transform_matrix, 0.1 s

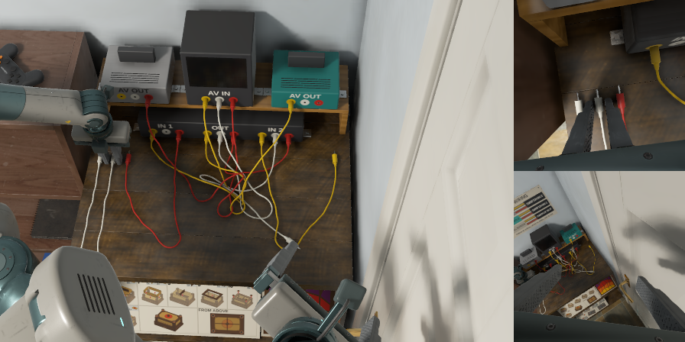R 304 -221 677, 66 30 -69, 5 -93 -36, 128. L 497 567 16, 12 12 -99, 62 -78 -2, 20. Base. Camera -41 -419 1527, 41 38 -83, 66 -75 -1
right matrix: 0.747 0.046 0.663 0.304 -0.204 -0.933 0.295 -0.221 0.633 -0.356 -0.688 0.677; gripper: 0.128
left matrix: 0.773 0.622 0.122 0.497 0.611 -0.782 0.121 0.567 0.170 -0.019 -0.985 0.016; gripper: 0.020
base: 0.000 0.000 0.000

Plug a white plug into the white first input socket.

right matrix: 0.747 0.046 0.663 0.304 -0.204 -0.933 0.296 -0.221 0.633 -0.357 -0.688 0.677
left matrix: 0.773 0.623 0.122 0.497 0.611 -0.782 0.121 0.566 0.171 -0.019 -0.985 0.015; gripper: 0.000
